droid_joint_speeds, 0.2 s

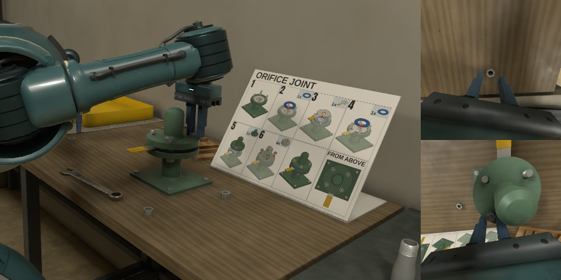R joints 105 -1 -97 73 -74 88 -134, 463 72 128, 1 -1 -100, -45 89 -1, 21. L joints 107 120 -105 128 -92 94 -76, 218 463 38, 1 -8 -100, -100 -9 0, 34. Torso joints 292. Base. Camera 53 -894 412, 41 87 -28, 91 -40 8

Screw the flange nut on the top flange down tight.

[0.08, 0.03, -0.12, 0.04, 0.11, -0.09, 2.16, 0.86, 0.00, 0.00, 0.00, 0.00, 0.00, 0.00, 0.00, 0.69, 0.000, 0.000, 0.000, 0.00]
